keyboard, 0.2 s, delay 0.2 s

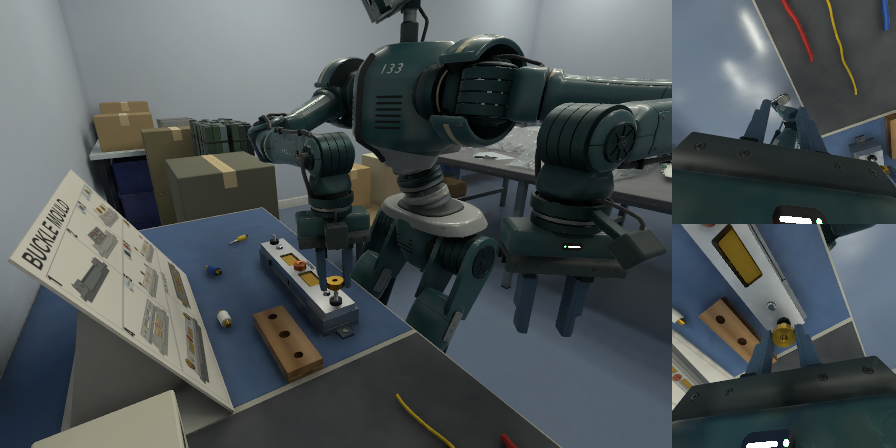R -10 298 509, 2 100 0, 98 -1 18, 29. L 233 258 337, 0 100 0, -99 0 17, 35. Base. Camera 1188, -1 36 93, 100 3 0

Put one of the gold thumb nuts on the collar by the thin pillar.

R> f3 x29
